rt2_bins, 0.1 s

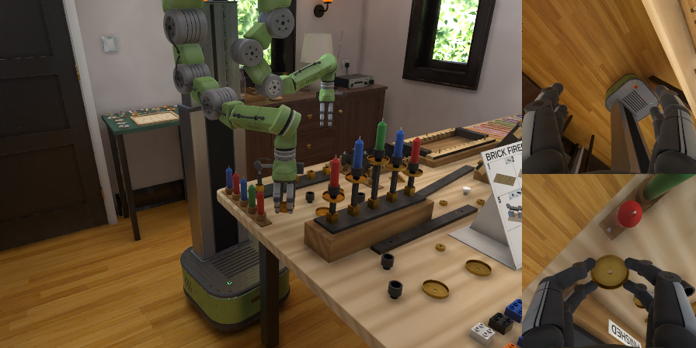R 565 -172 73, 1 0 -100, -68 74 -1, 40, tips 20 -26 146, 18 30 146, -18 29 146, -18 -26 146. L 128 464 128, 0 0 -100, 70 -71 0, 126, tips 18 74 147, 18 -74 147, -18 -74 147, -18 74 147. Base. Camera 1305 -827 599, -73 56 -40, 61 79 -2

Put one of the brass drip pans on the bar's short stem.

0 110 137 136 128 127 153 205 128 128 128 128 128 128 128 128 128 128 128 128 128 128 128 128 128 128 0 128 128 128 128 128 128 128 128 128 128 128 128 128 128 128
